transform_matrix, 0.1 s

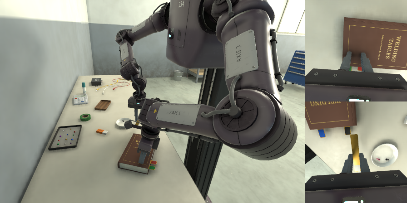R 240 -132 78, 0 0 -100, 89 -46 0, 17. L 274 121 48, 16 -8 -98, -46 -89 0, 25. Base. Camera 389 594 541, -26 -86 -43, -96 27 5
right matrix: 0.462 0.887 -0.002 0.240 0.887 -0.462 -0.001 -0.132 -0.002 -0.001 -1.000 0.078; gripper: 0.017
left matrix: 0.872 -0.462 0.163 0.274 -0.455 -0.887 -0.085 0.121 0.183 0.000 -0.983 0.048; gripper: 0.025
base: 0.000 0.000 0.000

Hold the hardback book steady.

right matrix: 0.463 0.886 -0.002 0.237 0.886 -0.463 -0.002 -0.130 -0.003 -0.001 -1.000 0.077; gripper: 0.000
left matrix: 0.874 -0.463 0.149 0.269 -0.455 -0.886 -0.084 0.122 0.171 0.006 -0.985 0.035
